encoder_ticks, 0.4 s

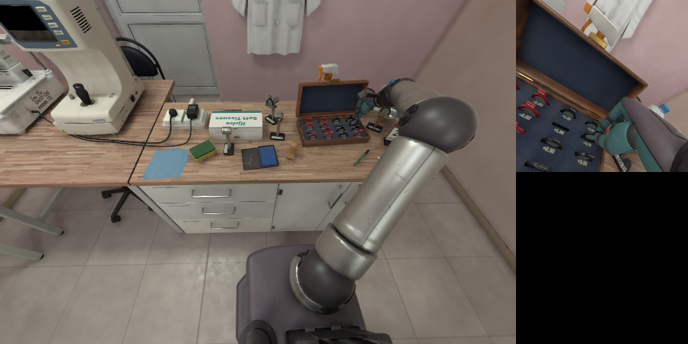R joints 42 46 13 64 20 37 -43, 669 -323 80, 8 2 -100, 99 -8 8, 0, tips 15 39 124, 16 52 126, 7 44 70, -9 40 62, -21 40 56. Torso joints 481. Base. Head -3 54. Camera 15 148 606, 58 -3 -81, -5 -100 0
2525,2572,2198,2771,2275,2464,1556,0,15,39,124,16,52,126,7,44,70,-9,40,62,-21,40,56,481,0,0,2048,2014,2667

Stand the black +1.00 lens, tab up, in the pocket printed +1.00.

2465,2492,2176,2861,2257,2424,1618,0,16,45,122,17,46,124,7,44,66,-10,41,60,-21,41,54,481,0,0,2048,2014,2667
